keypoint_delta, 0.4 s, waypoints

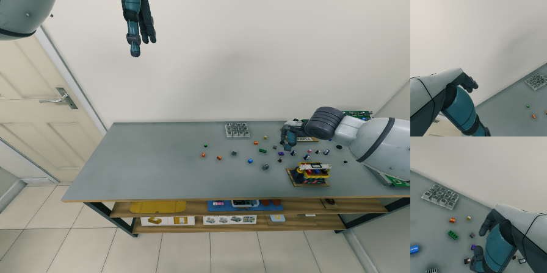R 384 524 487, -2 100 0, 21 1 98, 15, tips 25 33 133, 26 82 135, 9 54 93. L -168 94 466, -1 100 0, 2 0 -100, 119, tips 21 14 152, 30 -130 154, 6 -130 154. Base. Camera 647, 0 70 72, 100 0 0

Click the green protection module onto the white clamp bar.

R452534547497501499509500505t500500500i500500500m500500500 L500500500500499500500499500 B500500500
